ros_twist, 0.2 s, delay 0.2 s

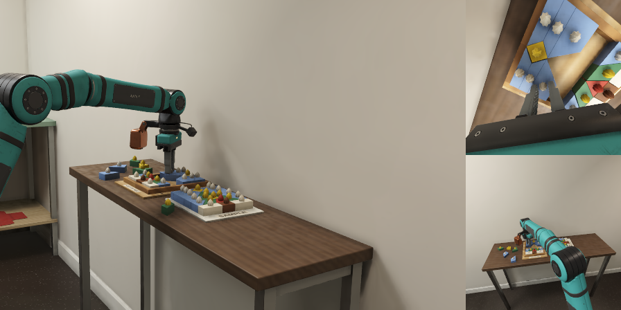R 750 475 44, 0 0 -100, -56 -83 0, 21. Camera 312 -1240 437, 35 92 -19, 93 -36 3

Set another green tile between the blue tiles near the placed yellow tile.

twist: {linear: {x: -0.040, y: 0.073, z: 0.043}, angular: {x: 0.01, y: 0.03, z: -0.71}}
gripper: {position: 0.028}
